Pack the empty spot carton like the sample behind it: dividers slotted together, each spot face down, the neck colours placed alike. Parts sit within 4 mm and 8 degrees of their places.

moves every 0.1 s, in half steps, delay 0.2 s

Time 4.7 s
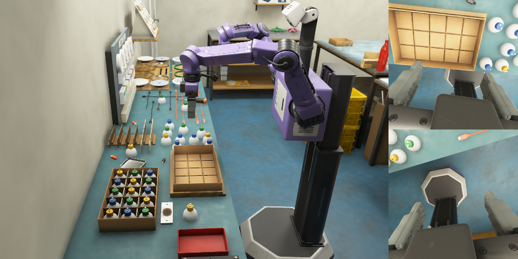C527 R540625655500600500503500600094e593581720 L500631554500600500503500600094e581568534

hold
R500494500 L500494500
R500482500e500482500 L500482500e500482500
R500462500e500464500 L500462500e500464500
R500444500e501448499 L500444500e500448500
R501436499e503440497 L501436499e501444501
R501438499e501442499 L500438500e501444501
R500440500e501442499 L500440500e501444501
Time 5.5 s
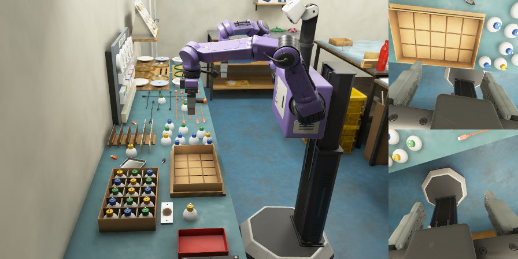C527 R539620655500600500503500600094e593577719 L500626554500600500503500600094e581564534

R500444500e500444500 L500444500e500444500
R500454500e498448504 L500454500e499444499
R500472500e497464506 L501470501e499458499
hold
L500496500
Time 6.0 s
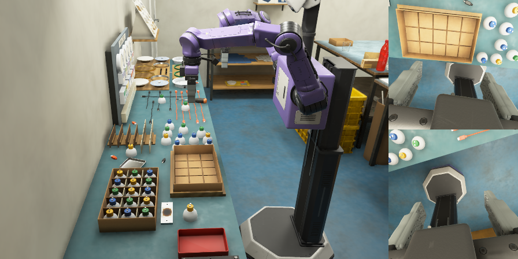C527 R539609655500600500503500600094e593565719 L500615554500600500503500600094e581552534

R500498500
hold
hold
hold
B503500504
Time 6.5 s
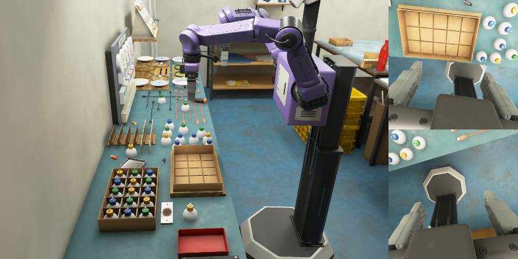C527 R539607655500600500503500600094e592563720 L500612554500600500503500600094e581549534

B514500517
R497500500 B529501535
R489502497 L490506495 B542502551
L486510491 B549503559
B550503559
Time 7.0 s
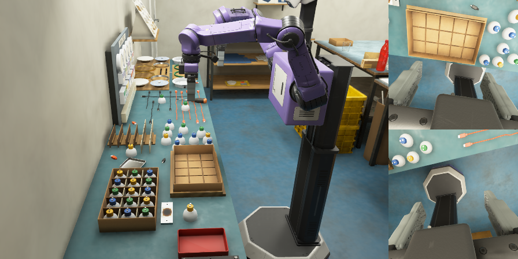C527 R530606649499600500496500600094e581563718 L498611546499600500496500600094e579549532

B544502551
B531501536
L511492506 B515500518
B503500509
L508492509 B498500516
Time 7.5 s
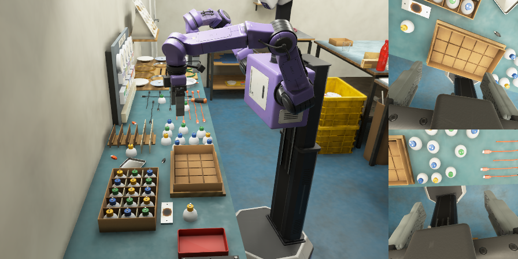C527 R500607626500600500478500598094e538563703 L487613518501600500478500598094e572549520

B499500531
L499502496 B500500546
L496506490 B500500557
B500500566
R504498499 B500500572
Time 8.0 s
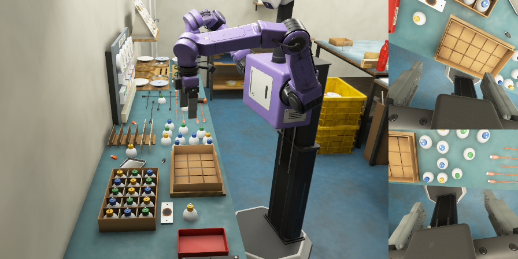C527 R500607616500600500468500595094e529563697 L498612508500600500468500595094e579549518

L507496502 B500500575
B500500574
B500500571
B500500566
B500500558
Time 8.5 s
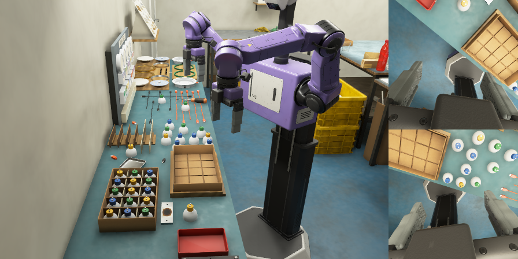C527 R502606587500600500444500583094e509563673 L530612482500600500444500583094e604549514

R500500503 L500498503 B500500546
L498498504 B500500533
B500500519
L494500503
R497500503 L494500503
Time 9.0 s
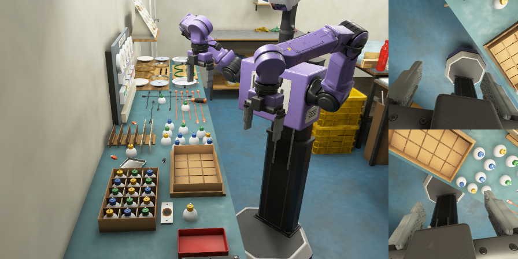C527 R507606570500600500431500572094e498563653 L552612471500600500431500572094e623549515

R498500504
hold
hold
hold
hold
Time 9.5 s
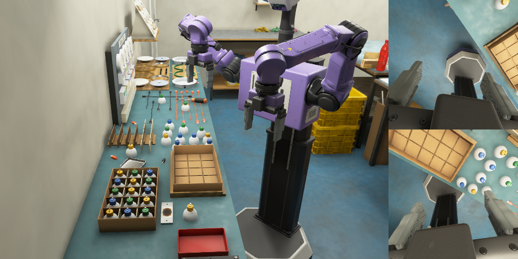C527 R507607569500600500430500571094e497563652 L553612471500600500430500571094e624549516

R485514511500494500460
R468532524500486500460
R446554542500478500460
R428570555500472500467
R420580563500466500500e461590564
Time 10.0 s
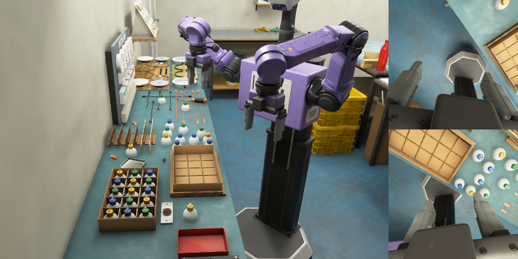C527 R506608570500600500428500569061e496564653 L553612471500600500430500571094e624549516

R415586567500464500500
R414588569500464500500
R412588567501464501500
R412588567501464501500
R414588569501462501500
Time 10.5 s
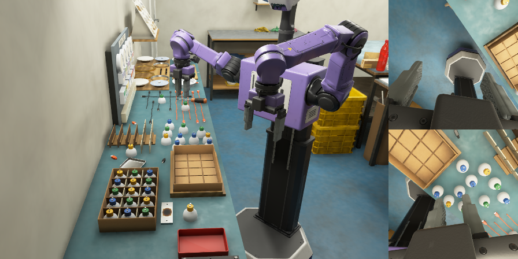C527 R488626584501600499413501549028e489581666 L553612471500600500430500571094e624549515

R412588570501462501500
R411588569501462501500
R411588569501464501500
R411588569501464501500
R411586569500464500500
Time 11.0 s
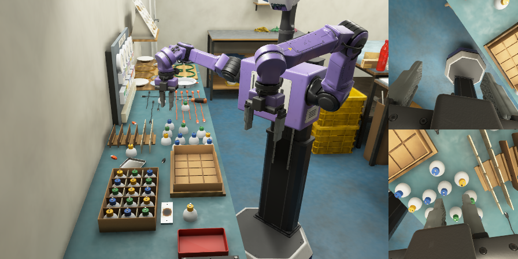C527 R472642596500600499404501528028e489599678 L553612471500600500430500571094e624549515

R414584566500464500500
R425574558501468501500
R440560547500474503500
R462538530
hold
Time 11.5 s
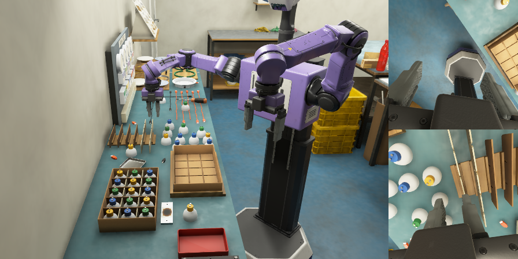C527 R454660610501600500400501501028e493608684 L553612471500600500430500571094e624549516

hold
hold
hold
R499526501500498500500
R499554501
R500588503
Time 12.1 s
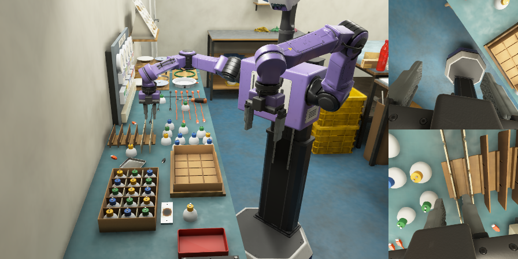C527 R450664613500600500400500496028e494610685 L553612471500600500430500571094e624549516

R500604503500498500500
R500600503
R500582503
R501552501
R501528501
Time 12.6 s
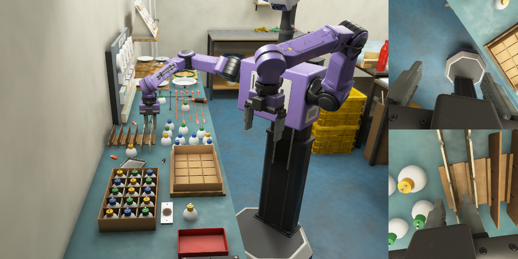C527 R450680614500600500400500495028e493611684 L553612471500600500430500571094e624549516

hold
hold
hold
hold
R500498500500500500471
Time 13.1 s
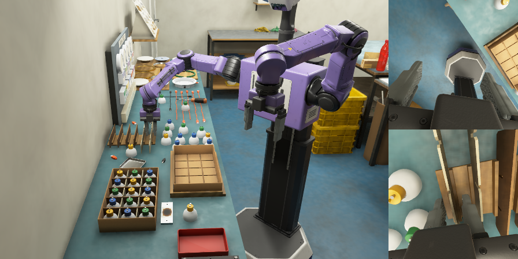C527 R450686614500600500400500495028e492611683 L553612471500600500430500571094e624549516

hold
hold
hold
R500488500
R500466500
R501434499
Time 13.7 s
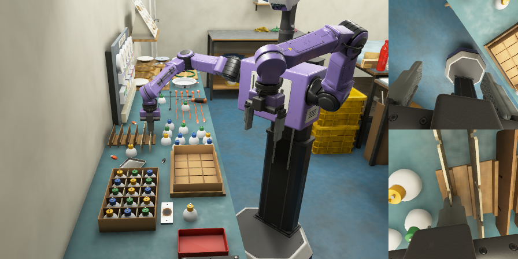C527 R450686614500600500400500495002e492611683 L553612471500600500430500571094e624549516

R504404496
R518400478
R543420449
R565450421
R582474403e468456451
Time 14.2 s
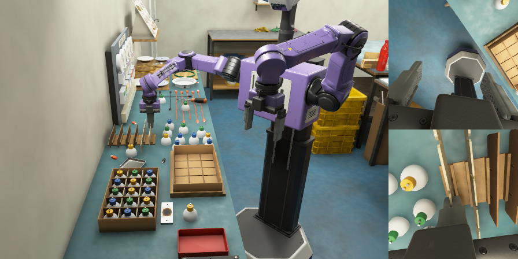C527 R451673613500600499400500495002e494611685 L553612471500600500430500571094e624549516

R588490395e464454438
R592498393e463456428
R592500393
R592500393
R591500392
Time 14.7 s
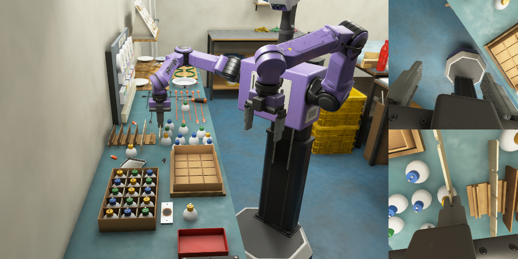C527 R464667597500600500400500495002e487602675 L553612471500600500430500571094e624549516

R592500390e476454389
R592500390e482460383
R592500390e489464379
R592502390e497470375
R592502390e505472373
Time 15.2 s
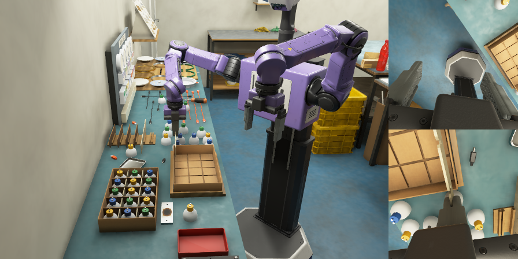C527 R482667575500600501400500495002e482592654 L553612471500600500430500571094e624549516

R591506392e514480370
R589514393e521488372
R582522403e525498382
R568526421e524506402
R548524442e518510431
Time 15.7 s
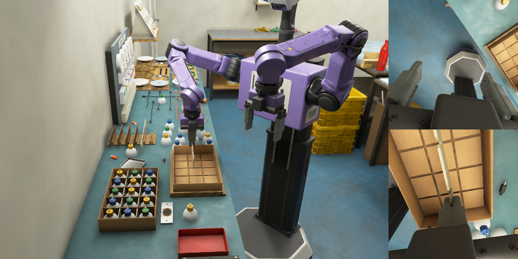C527 R502668552500600501400500495002e483587629 L553612471500600500430500571094e624549516

R527516467
hold
hold
hold
hold
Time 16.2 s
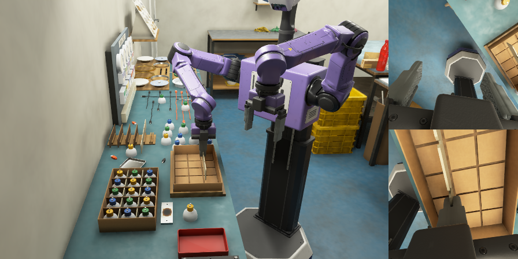C527 R511672540500600500400500495002e486588615 L553612471500600500430500571094e624549516

R500514497
R500530497
R500546497
R500552500
R500556500e496532484
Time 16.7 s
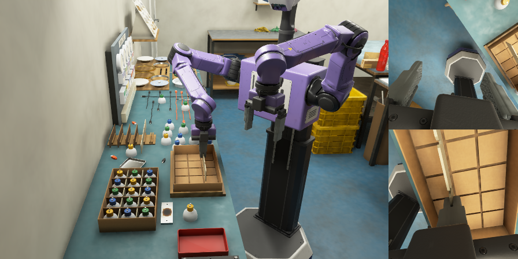C527 R511673540500600500400500495002e486589614 L553612471500600500430500571094e624549516

R500556500e496532487
R500548500e496528490
R500536500e499520490
R501522501e499512496
hold
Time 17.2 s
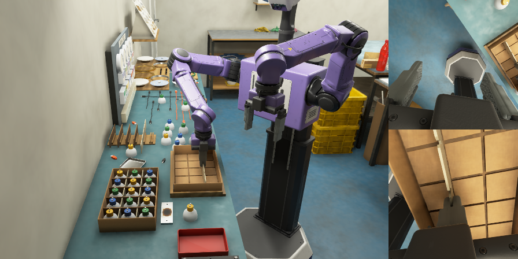C527 R511684540500600500400500495002e485594611 L553612471500600500430500571094e624549516

hold
hold
hold
R500500500
hold
hold
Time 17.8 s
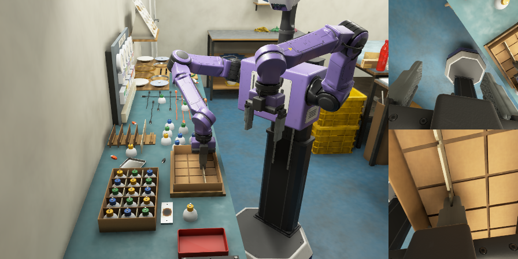C527 R511687540500600499400500495002e485595611 L553612471500600500430500571094e624549516

hold
R500500500500500500527
hold
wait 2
R500498500
R500480500
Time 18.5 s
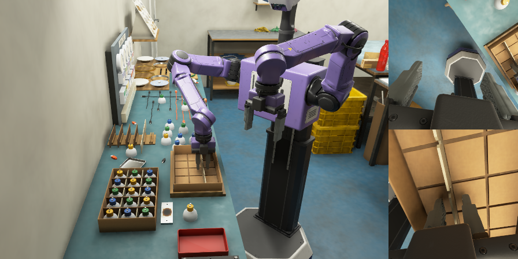C527 R511687540500600499400500495029e485595611 L553612471500600500430500571094e624549516

R499456501
R494424505
R488398514e500452538
R466404537e490460563
R439432564e481478591
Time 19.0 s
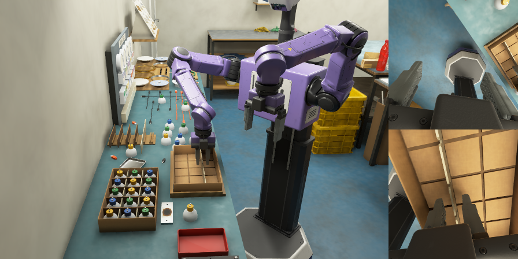C527 R511681540500600499400500495029e486592613 L553612471500600500430500571094e624549516

R416464589e476496609
R403486601503500500500e477510619
R398496605e481522624
R399500606
R399502606
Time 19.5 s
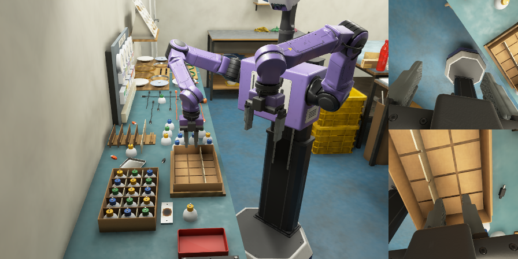C527 R499668552500600499400500495029e482587631 L553612471500600500430500571094e624549515

R398502608
R398504608
R398504608e516544605
R398504608
R398504608
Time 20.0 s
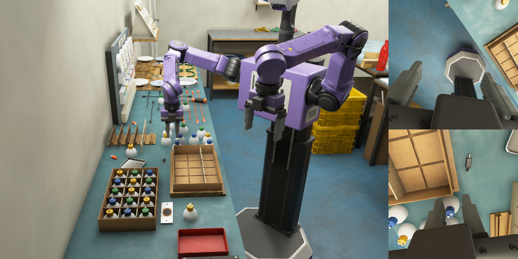C527 R479668573500600500400500495029e481593655 L553612471500600500430500571094e624549515

R398502608
R398504608
R398504608
R398502605
R410502594
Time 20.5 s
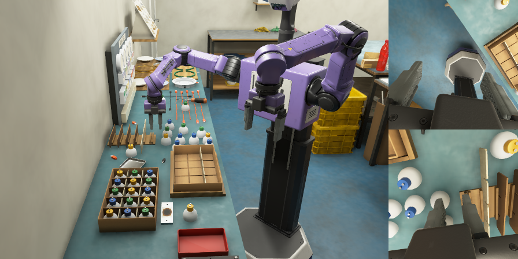C527 R457668596500600500400500495029e486601673 L553612471500600500430500571094e624549515

R426502579
R451502553
R473502530
hold
hold
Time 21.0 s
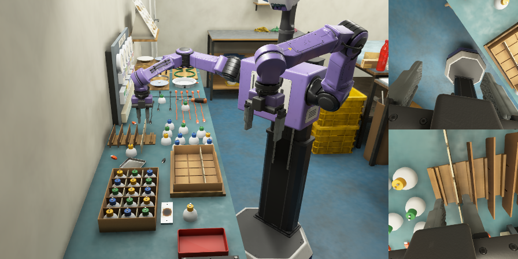C527 R441669612500600500400500495029e490606680 L553612471500600500430500571094e624549515

R499500501500500500500
hold
R500500500
R500508500
R500528500
R500550500
R500572500
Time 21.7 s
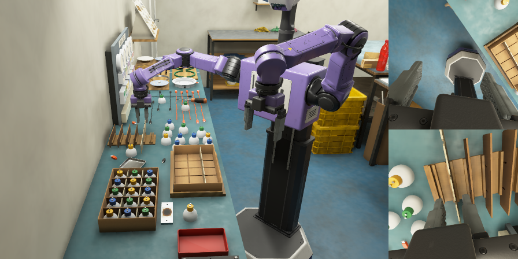C527 R440669613500600500400500495029e490606680 L553612471500600500430500571094e624549516

R500580500
R500574500
R501558501
R501534499
hold
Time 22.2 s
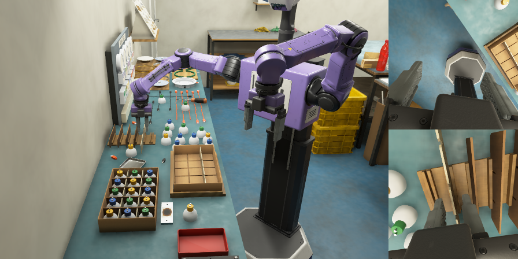C527 R440680613500600500400500495029e489607678 L553612471500600500430500571094e624549516

hold
hold
hold
R501500501500500500471
hold
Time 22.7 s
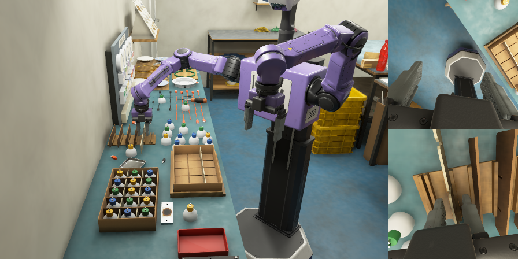C527 R440686613500600500400500495029e488607678 L553612471500600500430500571094e624549516

hold
R500500500
R500492500
R500470500
R501442499
R502410496
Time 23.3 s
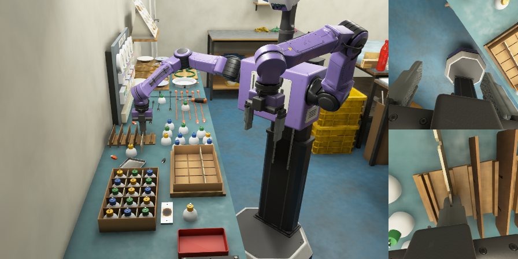C527 R440686613500600500400500495002e488607678 L553612471500600500430500571094e624549516

R512400483
R533414456e495488491
R557442429
R572470407
R581488396
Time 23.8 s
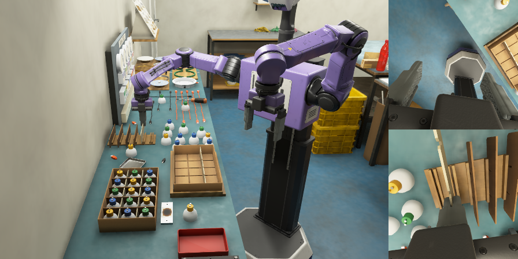C527 R441672612500600500400500495002e490606679 L553612471500600500430500571094e624549516

R584496393
R585500392
R585500392
R585500392e477466413
R584500390e481466409
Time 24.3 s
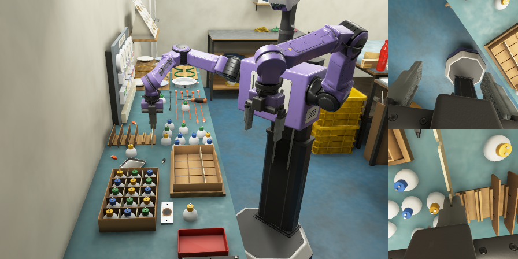C527 R457667591500600501400500495002e485599669 L553612471500600500430500571094e624549516

R585500389e484472403
R585500389
R586500390
R586500390
R585504392e507484387
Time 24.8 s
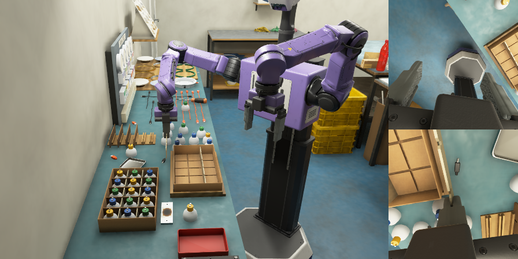C527 R472667571500600501400500495002e481592650 L553612471500600500430500571094e624549516

R581512393e513494387
R575520401e516504393
R564526416
R548524437
R527516461
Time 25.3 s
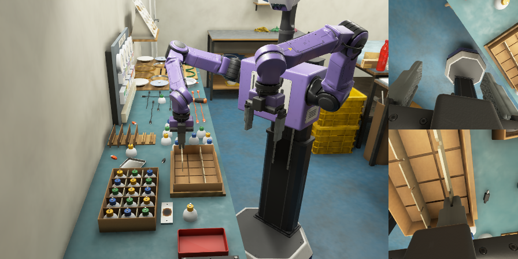C527 R491668547500600501400500495002e482588627 L553612471500600500430500571094e624549516

hold
R503502494
hold
hold
R500514500
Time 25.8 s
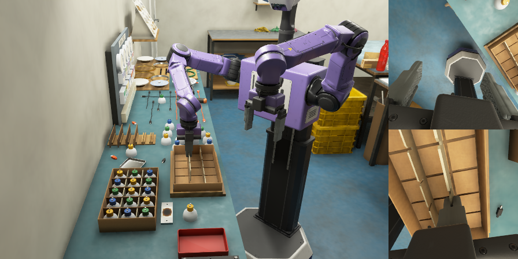C527 R497672539500600500400500495002e485589617 L553612471500600500430500571094e624549516

R499530501
R499546501
R499554501
R500558500e495534488
R501556499
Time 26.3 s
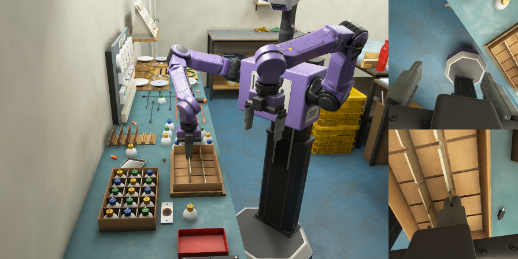C527 R497675539500600500400500495002e484591617 L553612471500600500430500571094e624549516

R500548500
R500536500
R500522500
hold
hold
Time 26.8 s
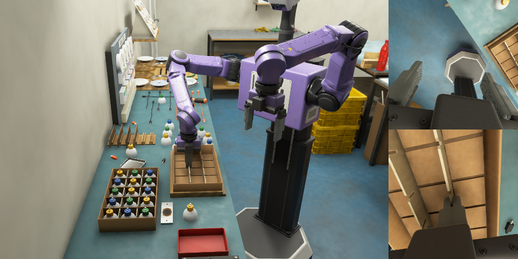C527 R497685539500600500400500495002e484596614 L553612471500600500430500571094e624549516

hold
hold
hold
hold
hold
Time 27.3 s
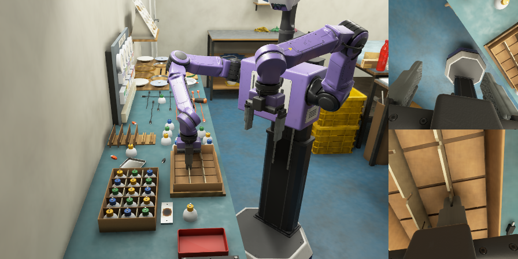C527 R497687539500600500400500495002e484597614 L553612471500600500430500571094e624549516

hold
hold
R500500500
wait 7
R500500500500500500527
hold
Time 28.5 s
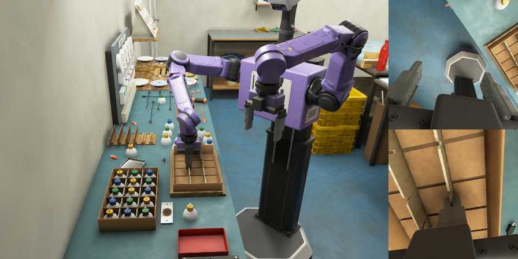C527 R497687539500600500400500495002e484597614 L553612471500600500430500571094e624549516

hold
hold
R500496500
R500478500
R500454503
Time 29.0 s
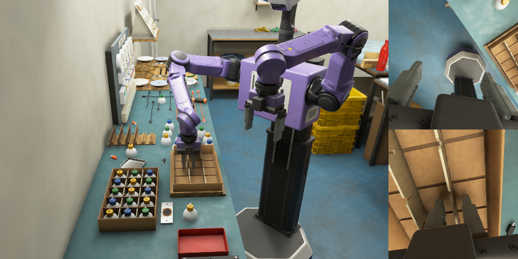C527 R497687539500600500400500495029e484597614 L553612471500600500430500571094e624549516

R497420506
R487400515e500454538
R466410540e492464565
R439436567e484482589
R420466590e480498605
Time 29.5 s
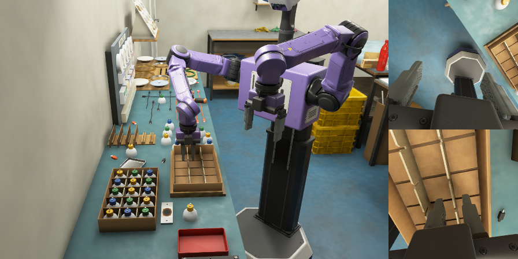C527 R496674540500600500400500495029e484591617 L553612471500600500430500571094e624549516

R408486601e483508611
R405496607e487518613
R405502607
R405502607
R405502607
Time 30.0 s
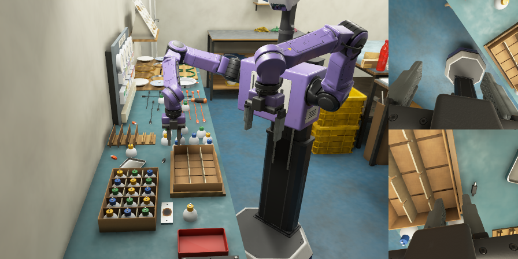C527 R479668559500600500400500495029e481590637 L553612471500600500430500571094e624549516

R405502607e509532595
R405502607
R405502607
R405502607
R405502607
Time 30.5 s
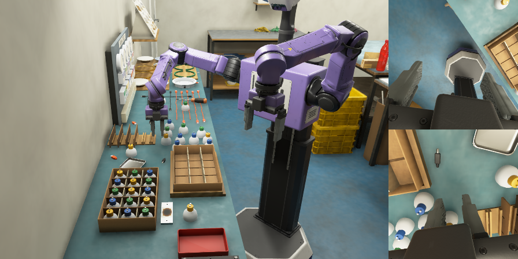C527 R460668580500600500400500494029e482596658 L553612471500600500430500571094e624550516

R405502607
R405502607
R408500601
R421502589
R438502571
